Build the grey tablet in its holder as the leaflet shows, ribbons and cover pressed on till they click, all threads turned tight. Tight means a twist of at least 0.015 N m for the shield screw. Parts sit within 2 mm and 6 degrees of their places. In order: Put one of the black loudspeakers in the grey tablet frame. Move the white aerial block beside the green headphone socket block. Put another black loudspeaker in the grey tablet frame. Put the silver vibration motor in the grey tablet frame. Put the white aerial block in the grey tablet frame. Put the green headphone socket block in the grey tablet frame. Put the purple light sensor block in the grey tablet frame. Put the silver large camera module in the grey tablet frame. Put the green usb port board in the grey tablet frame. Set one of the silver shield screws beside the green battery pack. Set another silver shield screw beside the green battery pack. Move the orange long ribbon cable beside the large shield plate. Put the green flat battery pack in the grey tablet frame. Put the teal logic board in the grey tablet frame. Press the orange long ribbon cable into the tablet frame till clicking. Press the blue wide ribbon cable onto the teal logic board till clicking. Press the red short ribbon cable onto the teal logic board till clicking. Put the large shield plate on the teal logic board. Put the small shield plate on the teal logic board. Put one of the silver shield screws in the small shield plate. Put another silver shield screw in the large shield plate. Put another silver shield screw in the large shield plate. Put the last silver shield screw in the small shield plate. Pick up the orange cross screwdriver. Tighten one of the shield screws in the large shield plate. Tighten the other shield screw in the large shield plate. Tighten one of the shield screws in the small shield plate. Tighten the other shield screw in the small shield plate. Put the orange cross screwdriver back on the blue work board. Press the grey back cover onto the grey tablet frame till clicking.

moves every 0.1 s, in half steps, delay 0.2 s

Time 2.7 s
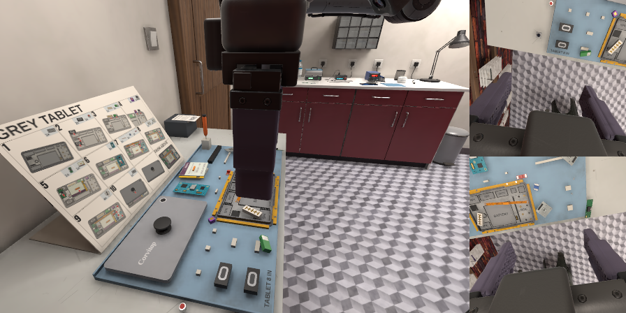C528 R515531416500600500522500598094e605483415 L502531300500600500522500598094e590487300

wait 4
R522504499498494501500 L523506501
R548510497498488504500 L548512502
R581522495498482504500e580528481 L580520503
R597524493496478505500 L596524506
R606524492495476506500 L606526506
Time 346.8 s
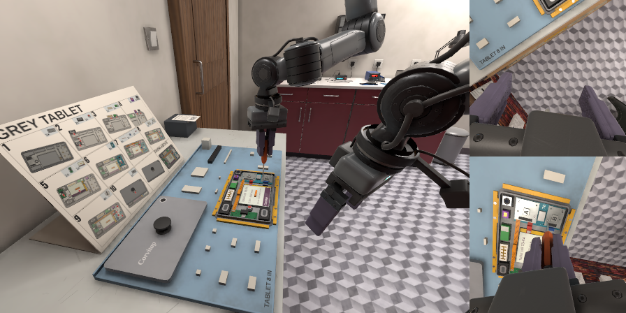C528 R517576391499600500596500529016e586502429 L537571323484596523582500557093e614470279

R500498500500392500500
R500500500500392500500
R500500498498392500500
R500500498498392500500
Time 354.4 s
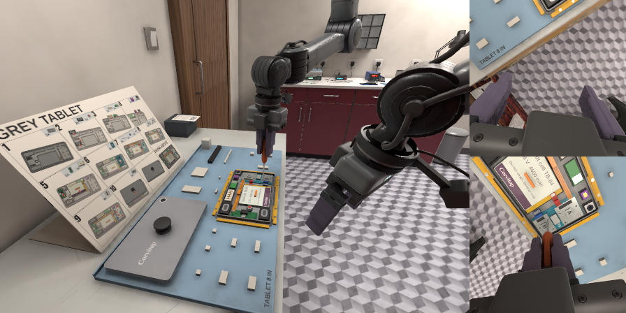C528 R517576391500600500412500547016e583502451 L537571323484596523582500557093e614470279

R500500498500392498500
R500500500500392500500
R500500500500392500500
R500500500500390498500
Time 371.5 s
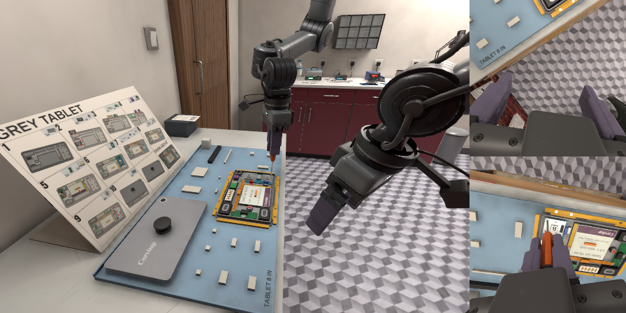C528 R524577396500600500510500400017e565500464 L537571323484596523582500557093e614470279

R502504500500598500500
R502504500500598500500
R502504500498598500500
R500504500498600500500
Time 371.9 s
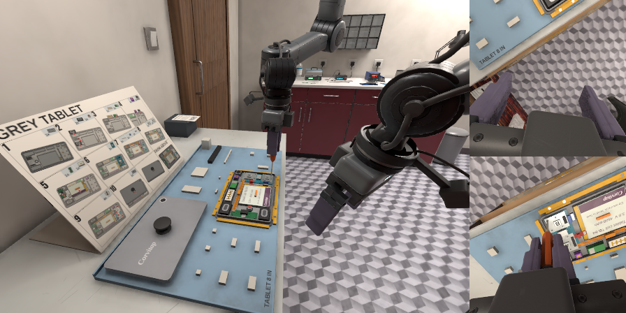C528 R524577396500600501447501415017e574501461 L537571323484596523582500557093e614470279

R500504498500600500500
R500502498500598500500
R500502500500598502500
R500502500500600502500
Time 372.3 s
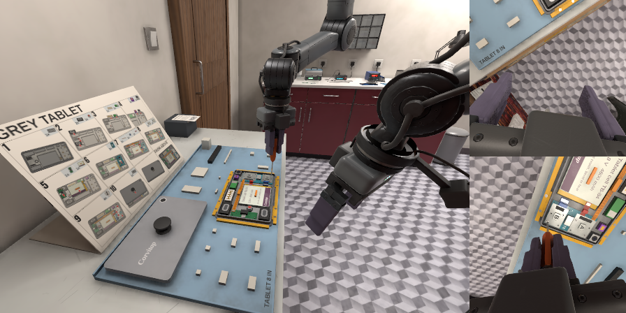C528 R524577396501600500403501474017e582500459 L537571323484596523582500557093e614470279

R500502500500600500500
R500502500500598500500
R500502500500598500508
R500502500500598500500
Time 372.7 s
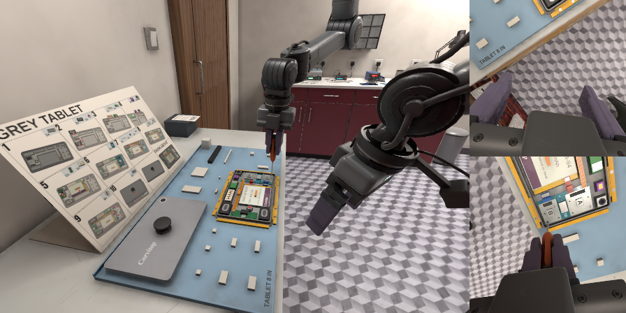C528 R524577396500600500412500547016e586500457 L537571323484596523582500557093e614470279

R500502500500600500500
R500502500500600500500
R500502498500598500500e515502465
R500502498498598500500
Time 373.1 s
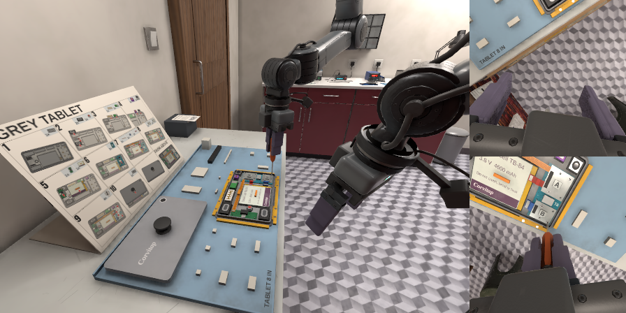C528 R524577396500600500468500595016e589500454 L537571323484596523582500557093e614470279

R502502498500598500500
R500502500500598500500
R500500498498598500500
R500500498498598500500
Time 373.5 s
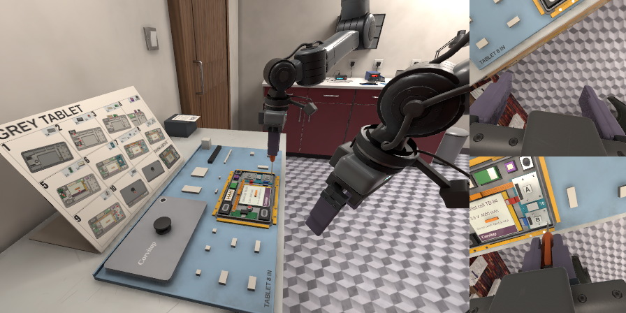C528 R524578396500600500540500591016e591500447 L537571323484596523582500557093e614470279

R500500498500598500500
R500500498500596500500
R500500498500582500500
R500500498500564502500
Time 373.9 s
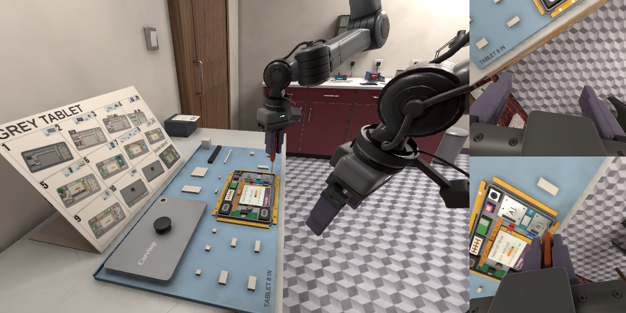C528 R524578396500600500592500539016e594500435 L537571323484596523582500557093e614470279

R500500500500538502500
hold
hold
R498494500500480500500e491508529
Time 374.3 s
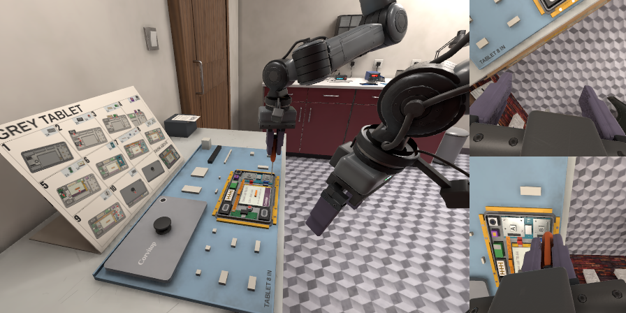C528 R524578396500600500600500500016e597498423 L537571323484596523582500557093e614470279

R498488500500456500500
R498492500500426500500
R500498498500402498500
R500500500500394498500
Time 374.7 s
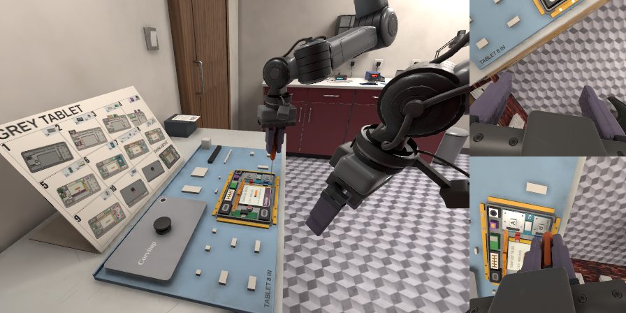C528 R524576396499600500597501523016e595499429 L537571323484596523582500557093e614470279

R498498502498392500500
R500498500498392500500
R502500498498392500500
R500500498500392500500
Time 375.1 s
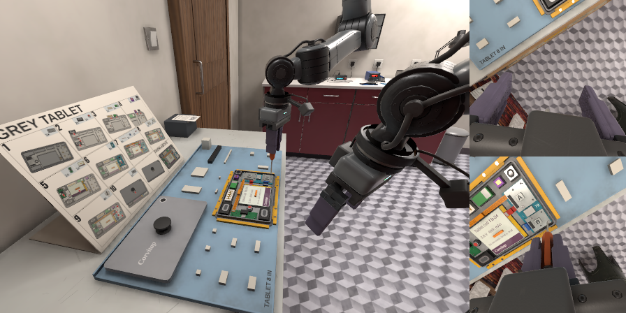C528 R524576396500600500550500587016e591501444 L537571323484596523582500557093e614470279

R500500500500392500500
R500500500500392498500
R502500500500392498500
R500500500498390500500
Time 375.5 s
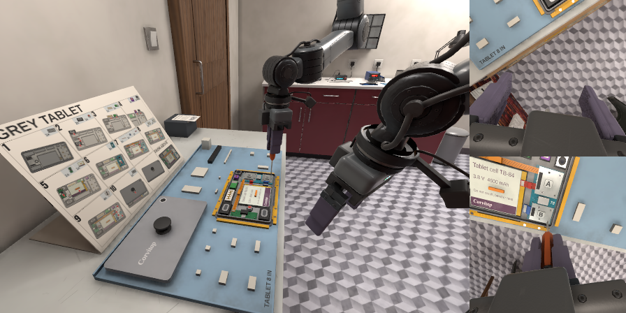C528 R524576396500600500469500595016e589500452 L537571323484596523582500557093e614470279

R498500500498390500500
R500500500500392500500
R500498500500392500500
R500500500500392498500
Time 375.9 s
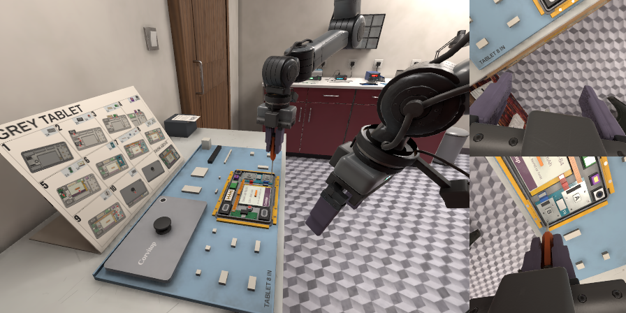C528 R524576396500600500408500540016e588499457 L537571323484596523582500557093e614470279

R500500500500392498500
R500500498500392500500
R500500500500392500500
R500500500500390500500
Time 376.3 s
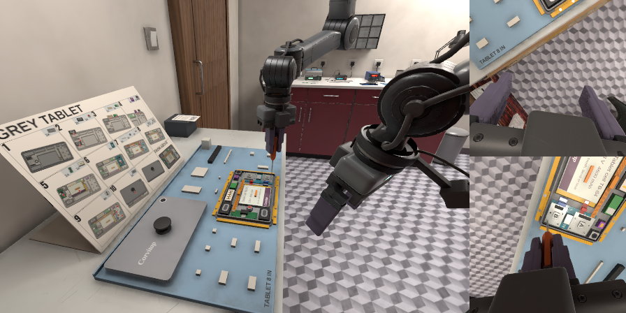C528 R524576396500600500409500459016e584500459 L537571323484596523582500557093e614470279

R500500500500392498500
R500500500500392498500
R500500498500398498500
R500500500500438500500
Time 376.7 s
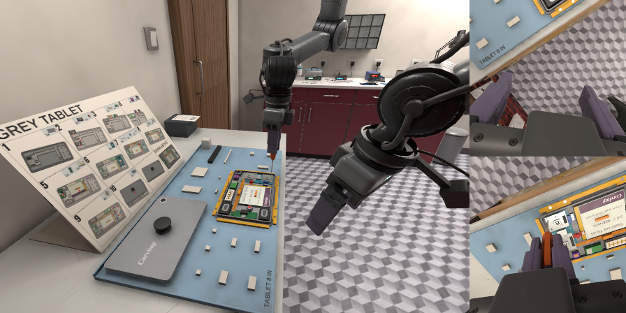C528 R524576396500600501469500405016e576500461 L537571323484596523582500557093e614470279

R502500502500480500500
hold
hold
R500504498500504500500
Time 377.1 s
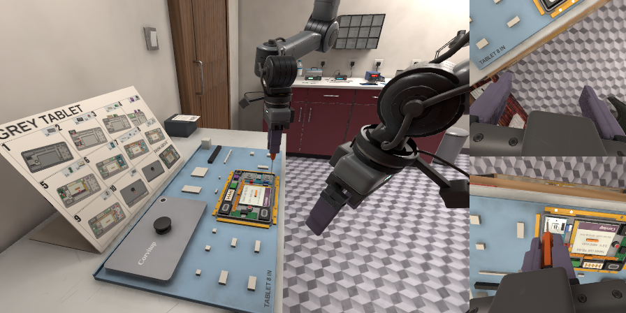C528 R524576396500600501507501400016e569500463 L537571323484596523582500557093e614470279

R502510498500508500500
R500510498500524500500
R498506500500544500500
R500504500500568500500
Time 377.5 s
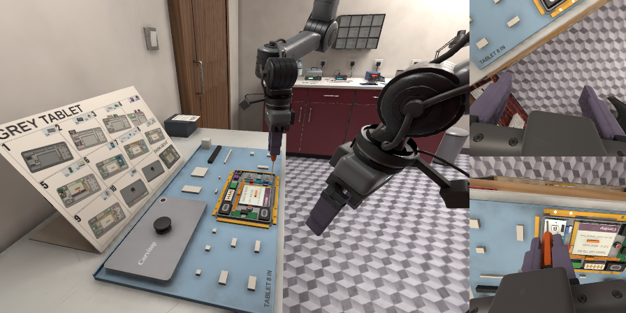C528 R524577396500600501502501400016e569500463 L537571323484596523582500557093e614470279

R502502500498586500500
R502502498498594500508
R502502500500598500500
R502502500500598500500
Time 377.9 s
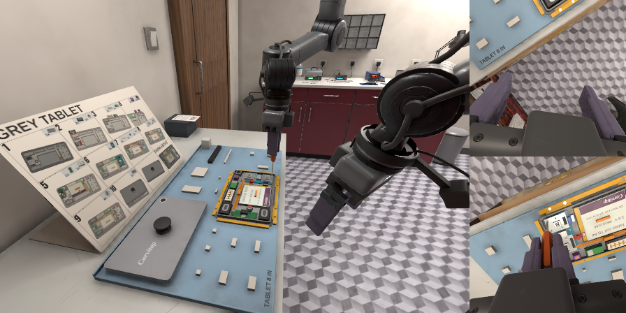C528 R524577396500600500450500413016e575500462 L537571323484596523582500557093e614470279

R502502500500596500500
R502502500500596500500
R502502500500598500500
R502502500500598500500
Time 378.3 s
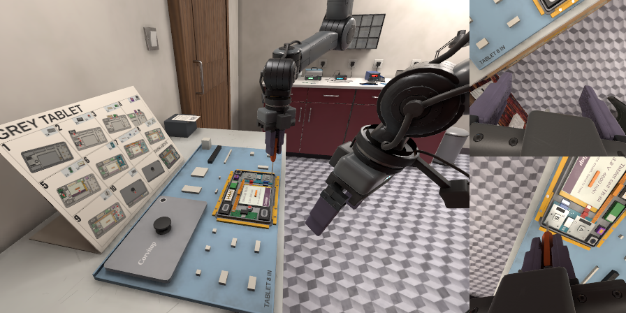C528 R524577396500600500405500469016e582500460 L537571323484596523582500557093e614470279

R500502500500598500500
R500502500500598500500
R500502500498596500500
R502502500498596500500
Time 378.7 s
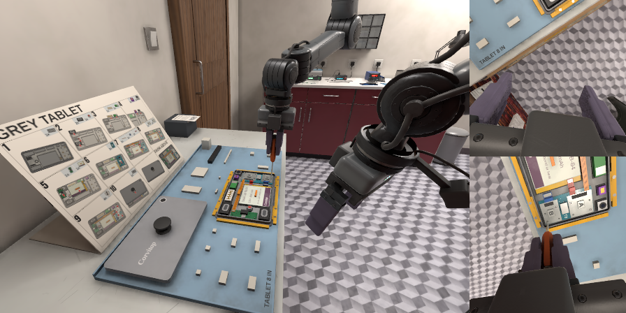C528 R524577396500600500409500541016e586499458 L537571323484596523582500557093e614470279

R502502498498598500500e519502468
R502502498500598498500
R502502498500598498500
R500502500500598500500
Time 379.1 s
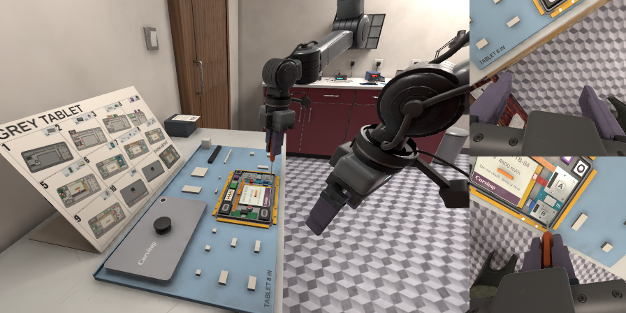C528 R524577396500600500459500591016e589499453 L537571323484596523582500557093e614470279

R500502500500596500500
R502502500500596500500
R502502500500596500500
R502502500500596500500
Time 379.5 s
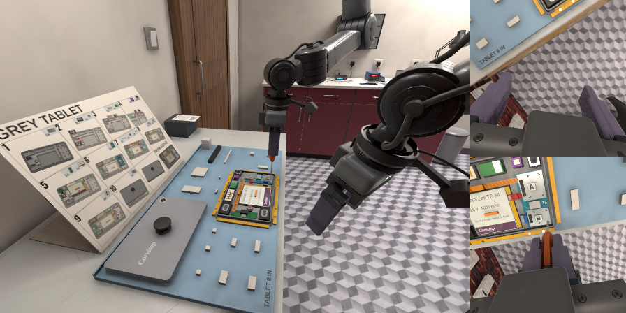C528 R524577396500600500531500595016e591500446 L537571323484596523582500557093e614470279

R502502500500596500500
R500502500500598500500
R500502500500594500500
R502502500500582500500
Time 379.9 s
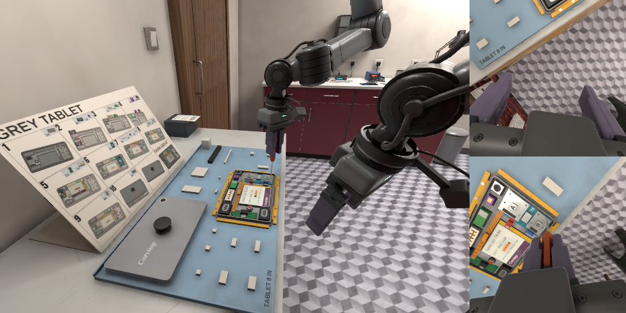C528 R524577396499600500587501550016e594500435 L537571323484596523582500557093e614470279

R502502500500566500500
R502502500500538498500
hold
hold
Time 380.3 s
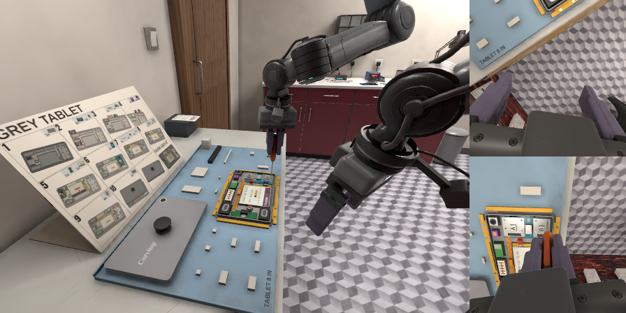C528 R524577395500600500600500496016e598497419 L537571323484596523582500557093e614470279

R502502502500500500500
hold
hold
R500494500500480500500
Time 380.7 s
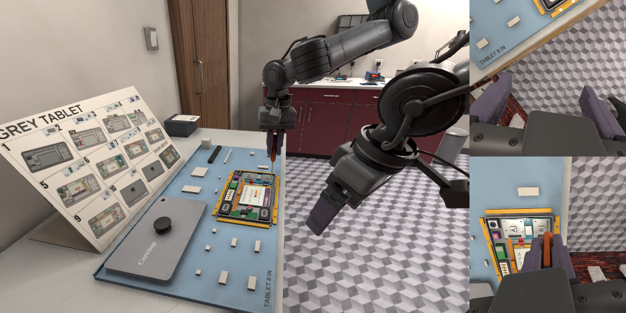C528 R524578395500600500600500494016e598496417 L537571323484596523582500557093e614470279

R500488500500456500500
R500492500500428500500
R500498500500404500500
R500500502500392500500
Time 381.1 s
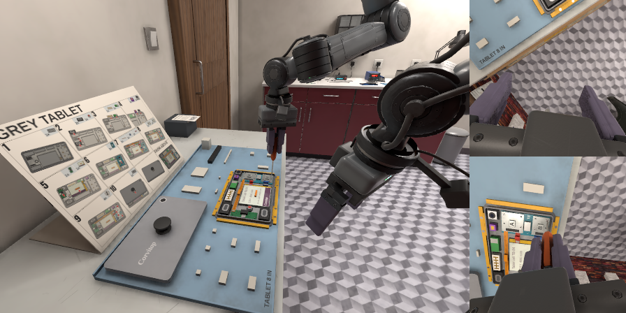C528 R524576395499600500598501517016e597497422 L537571323484596523582500557093e614470279

R500498500500390500500
R500498500500392498500
R500500500500392498500
R500500500498392500500
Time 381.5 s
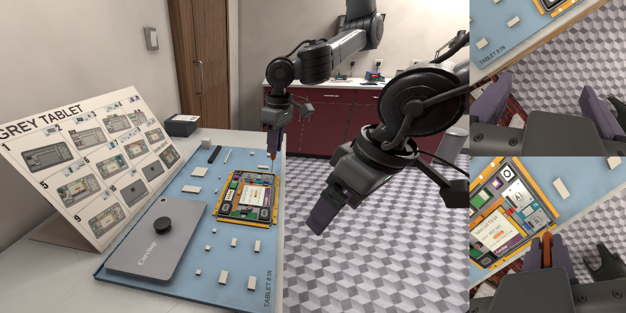C528 R525576396500600500554500584016e593500440 L537571323484596523582500557093e614470279

R500498500498392500500
R500500500500392500500
R498500500500392500500
R500500500498392498500
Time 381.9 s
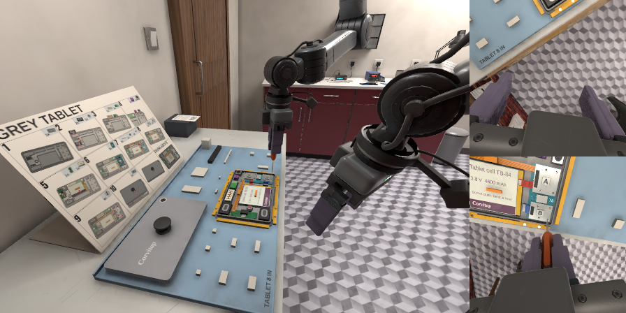C528 R525576396500600500474500597016e590500450 L537571323484596523582500557093e614470279

R500500500498392498500
R500500500500392500500
R498500500500390500500
R498500500500390500500
